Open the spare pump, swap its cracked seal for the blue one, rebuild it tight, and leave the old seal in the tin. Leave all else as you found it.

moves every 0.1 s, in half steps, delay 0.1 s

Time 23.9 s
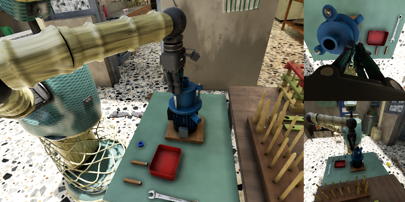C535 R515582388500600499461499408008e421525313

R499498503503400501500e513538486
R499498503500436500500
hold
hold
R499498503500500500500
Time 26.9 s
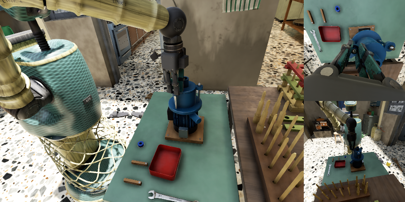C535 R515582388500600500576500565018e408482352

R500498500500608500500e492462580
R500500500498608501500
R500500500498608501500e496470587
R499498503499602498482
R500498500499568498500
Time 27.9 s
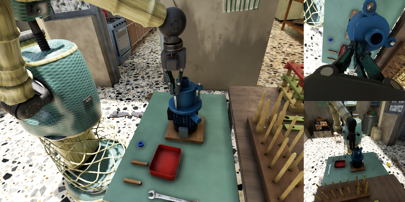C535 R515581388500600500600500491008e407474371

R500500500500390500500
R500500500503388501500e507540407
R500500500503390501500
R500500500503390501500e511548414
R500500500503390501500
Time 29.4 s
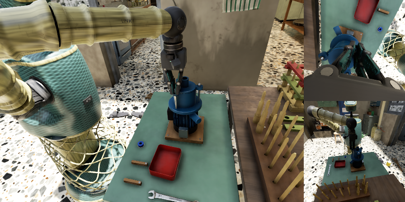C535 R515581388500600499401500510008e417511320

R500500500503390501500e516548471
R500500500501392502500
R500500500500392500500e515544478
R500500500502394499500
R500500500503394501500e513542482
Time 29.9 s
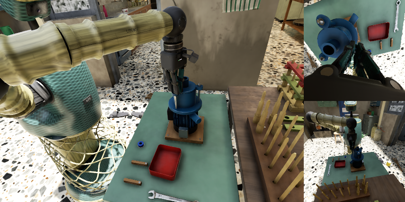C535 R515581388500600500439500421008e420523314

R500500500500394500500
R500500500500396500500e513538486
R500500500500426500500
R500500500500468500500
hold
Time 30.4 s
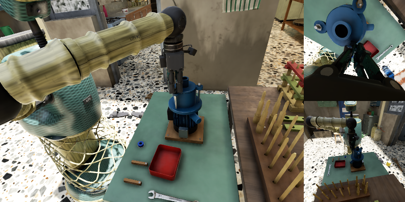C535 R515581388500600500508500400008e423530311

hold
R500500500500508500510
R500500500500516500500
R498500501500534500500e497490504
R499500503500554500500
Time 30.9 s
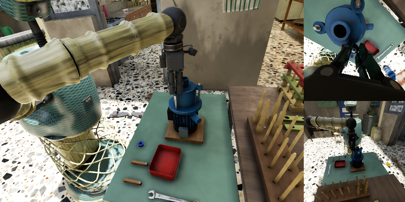C535 R515581388500600500495500400018e422529311

R499500503500578500500e492474511
R499500503500598500500
R500498500500606500500e489462518
R500498500498606501500
R500500500500608500500e488460520
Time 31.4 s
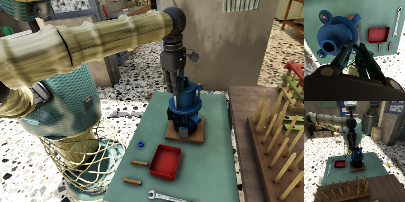C535 R515581388500600500419500441018e419520315

R499500503500608500500
R498498501500608500500e486458524
R501498502498608501500
R501500502498608501500e487456530
R500498500499608498500
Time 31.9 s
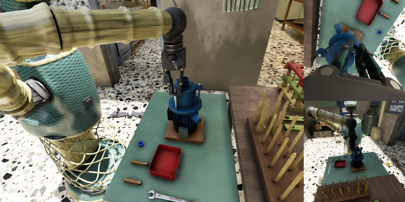C535 R515581388499600500407499538018e416508323

R499498498499610498500e485454534
R498498501500608500500
R501500502500608500500e488454544
R501500502498608501500
R498498501498608501500e486452553
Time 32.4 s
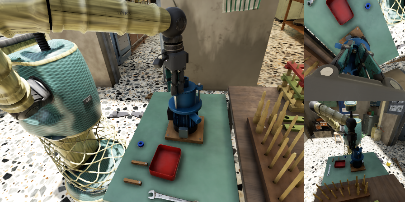C535 R515582388500600500484500599018e412495334

R498498501500608500500
R500500500499610498500e488454560
R500500500497608499500
R501500502500606500500e492456571
R501498502500606500500e492460571
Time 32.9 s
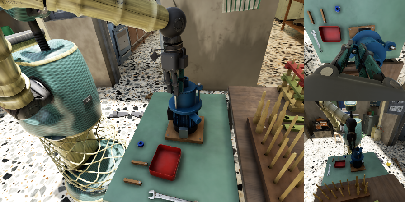C535 R515582388500600500576500565018e408482351

R500498500500608500500
R500498500498608501500e492464585
R499498503498608501500
R500500500500600500482e497474584
R500500500499568498500
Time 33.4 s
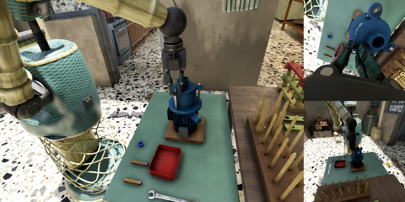C535 R515581389500600500596500471016e407473374

R500500500499528498500
R498500501500486500500
R498500501500452500500e501512453
R498500501500420500500
R498500501501400502500e506530412
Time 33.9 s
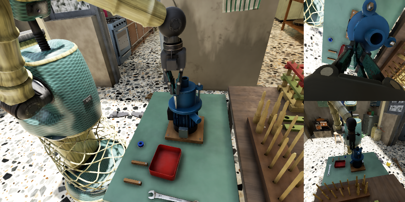C535 R515581388500600500600500491008e407474369

R498500501501390502500
R498500501503388501500e509542406
R498500501503386501500
R498500501503386501500e512550415
R498500501501388502500e512554420
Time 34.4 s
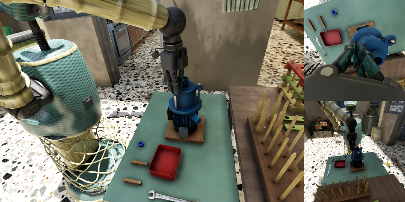C535 R515581388500600499558501582008e409485347

R498500501503390501500
R498500501503388501500e515554432
R498500501501388502500
R498500501501388502500e517556445
R498500501501390502500
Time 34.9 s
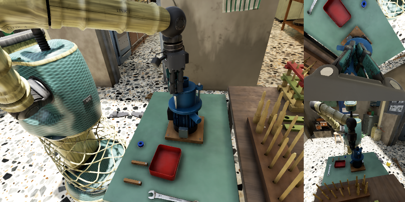C535 R515581388500600499459501591008e413499330

R498500501503390501500e516554454
R498500501503388501500
R500500500501388502500e517552461
R498500501501390502500
R500500500503390501500e515550469
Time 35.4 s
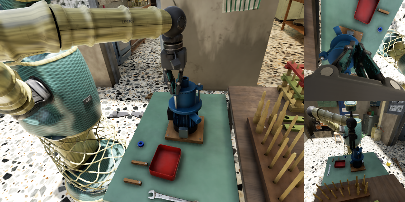C535 R515581388500600499401500510008e417512320

R498500501502390499500e516550471
R498500501500390500500
R498500501501394502500e513544479
R500500500501394502500
R500500500503394501500e513542482
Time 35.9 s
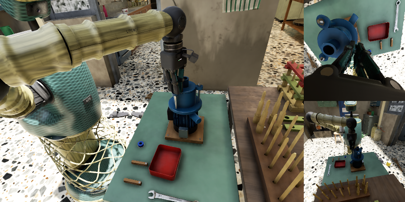C535 R515581388500600499439500421008e420523314

R500500500503394501500e515542482
R500500500501394502500
R500500500500426500500e509528491
R498500501500468500500
hold
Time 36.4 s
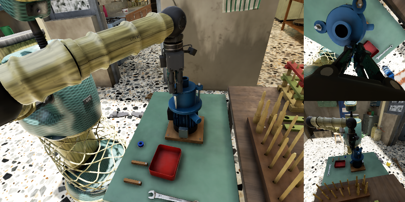C535 R515581388500600500508500400008e423531311

hold
R500500500500508500510
R500500500500516500500
R498500501500534500500
R499500503500554500500e494482506
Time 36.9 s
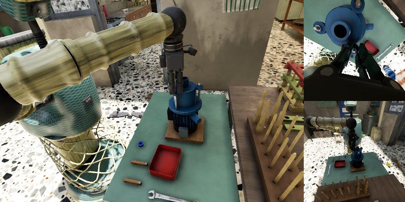C535 R515581388500600500495500400018e422530311

R499498503500578500500
R500500500500596500500e489466513
R500498500500606500500e488464516
R501498502500608500500
R501500502500608500500e488460520
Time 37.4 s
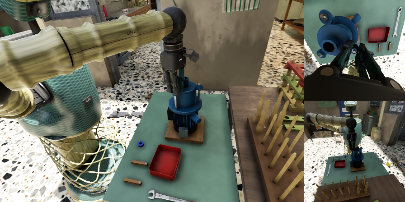C535 R515581388500600500419500441018e419520315

R498500501500608500500
R500500500498608501500e488458523
R500498500498610501500
R501498502499608498500e486456528
R498498501499608498500
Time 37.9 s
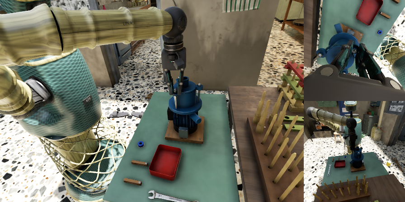C535 R515581388500600500408500538018e416509322

R498500501500608500500e486456533
R501498502500608500500
R501498502500608500500e487454542
R500498500498608501500
R499500498498608501500e487452551
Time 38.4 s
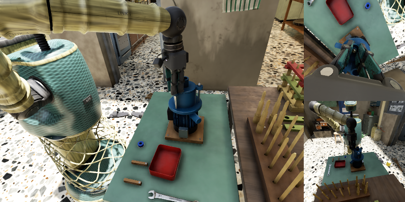C535 R515581388500600500484500599018e412496333

R500500500500608500500
R498500501500610500500e487454558
R499498503498608501500
R501498502498608501500e489456570
R501498502499606498500
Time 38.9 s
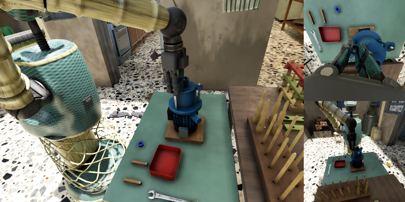C535 R515581389499600500576501565018e409483350

R499498498499608498500e490460577
R500498500500608500500
R501500502498606501500e495468585
R500500500498600501482
R500498500500568500500
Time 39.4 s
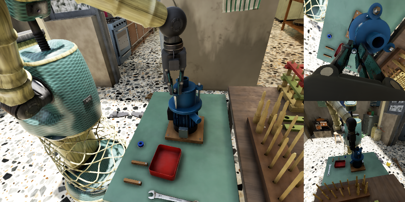C535 R515581388499600500596501471013e407474372

R500498500499530498500
R498498501500486500500
R500498500500452500500e501512453
R498498501500420500500
R498498501500398500500e506530412
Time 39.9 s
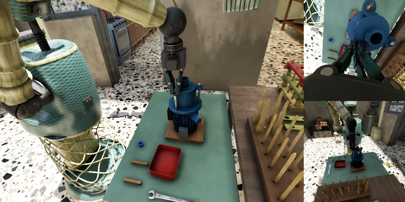C535 R515581388500600500600500491008e407475368

R498498501500390500500
R500498500503388501500e508544408
R501498502503388501500
R499498503503388501500e511550418
R499498503503390501500
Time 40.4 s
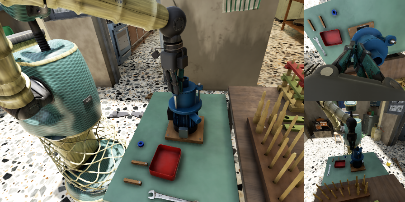C535 R515581388500600499558501581008e409486346

R500498500503388501500e515554428
R500498500503390501500
R500498500503390501500e515554441
R499498503500388500500e515554446
R499498503500388500500
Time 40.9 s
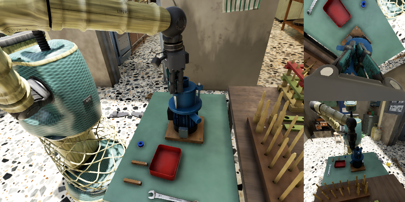C535 R515581388500600499458501591008e413500329

R501498502503390501500e515552457
R500498500503390501500
R500498500503390501500e516550463
R498498501500390500500
R500498500502390499500e516548471
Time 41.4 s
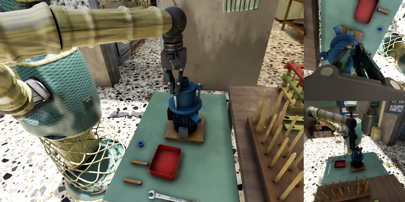C535 R515581388500600499400500510008e417512319

R501498502502390499500
R501498502500392500500e515546478
R501498502500394500500
R500498500503396501500e513540482
R500498500503396501500
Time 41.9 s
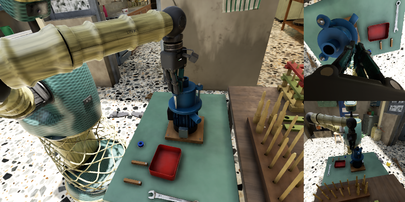C535 R515581388500600500439500421008e421524313

R500498500501394502500e515540485
R500498500500396500500
R500498500502426499500
R500498500500468500500
hold
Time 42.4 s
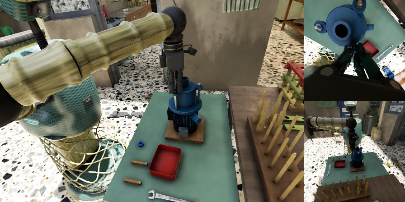C535 R515581388500600500508500400008e423531311

hold
R500500500500500500500
hold
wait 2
R500500500500500500500
hold
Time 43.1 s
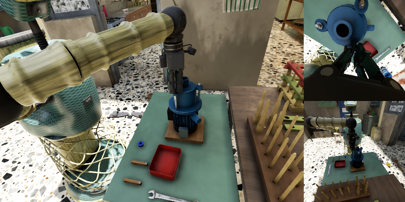C535 R515581388500600500509500400008e423531311

hold
hold
R500500500500510500510
R500498500500520500500
R499500503500536500500
R499500503500554500500e497484506
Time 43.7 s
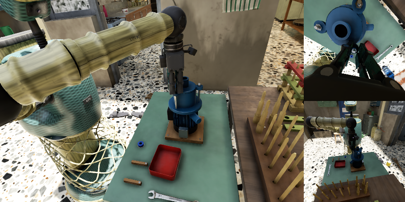C535 R515581388500600500499500400018e422529311

R499498503500578500500
R500500500500598500500e489466513
R498498501498606501500
R501498502498608501500e487462518
R501498502500608500500
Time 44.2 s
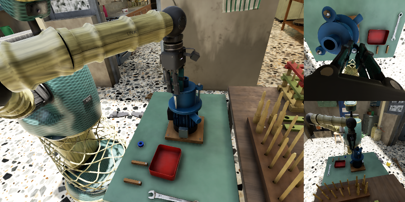C535 R515581388500600500426500433018e420520315

R500500500500608500500e486460519
R498498501499608498500
R499498503497606499500e487458526
R500498500498608501500
R500500500500610500500e485456531
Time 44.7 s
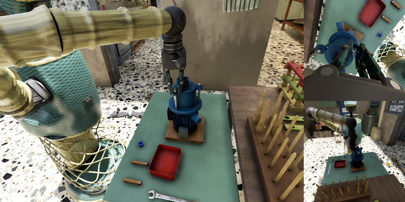C535 R515581389500600499404500528018e416509322

R500498500500608500500
R499498503500608500500e485452538
R501498502500610500500
R500500500500608500500e485452547
R500498500498606501500e486454549
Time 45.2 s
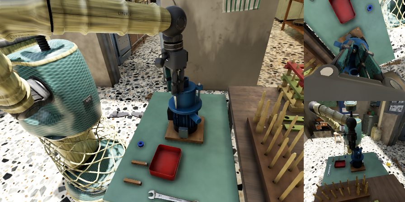C535 R515581388500600500475500597018e412495333

R498498501498606501500
R498498501497610499500e486452561
R498498501497608499500
R500500500500608500500
R501500502500606500500e490458572
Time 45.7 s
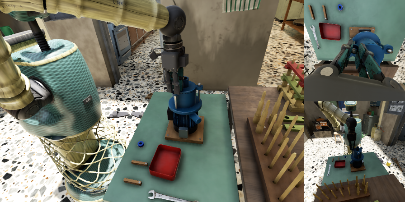C535 R515581388500600500569500573018e408483351

R501498502500608500500
R500498500500608500500e492464580
R500498500497610499500e493468586
R500500500497602499482
R500500500500570500500
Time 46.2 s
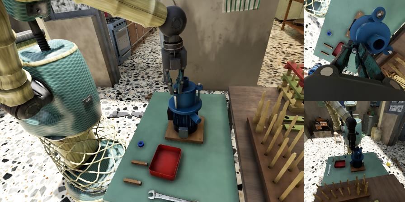C535 R515581388500600500598500480018e407474373

R500498500500528500500
R498498501500486500500
R498498501500452500500e501510456
R498500501500420500500
R498500501500400500500e506530412
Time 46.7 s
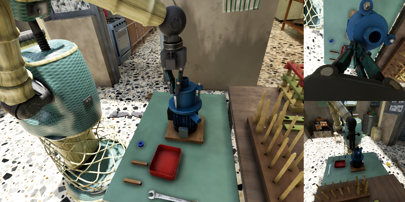C535 R515581388500600500598500481008e407475368

R498500501501390502500
R498500501503390501500
R499500503503390501500e511546414
R499500503501390502500
R499500503503390501500e514552423
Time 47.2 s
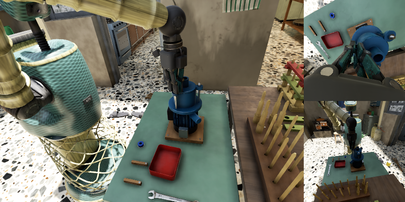C535 R515581388500600499568501574008e409485347

R499500503503388501500
R498500501503390501500e516554434
R498500501501390502500
R499500503501392502500e515554446
R499500503501390502500
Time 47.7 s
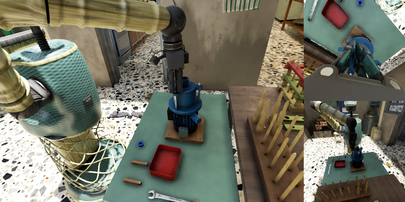C535 R515580388500600499471501596008e413499330

R499500503503392501500e516554454
R499500503503392501500
R499500503501390502500e516552463
R499500503501390502500
R499500503503392501500e515548469
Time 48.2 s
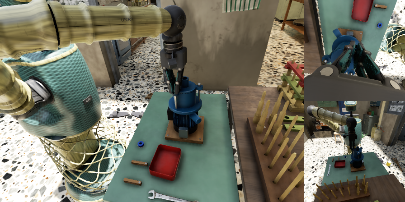C535 R515580388500600499403500524008e417512320

R499500503503392501500
R498500501503390501500e516546475
R498500501503390501500e516548475
R500498500501390502500e515548478
R501498502501390502500
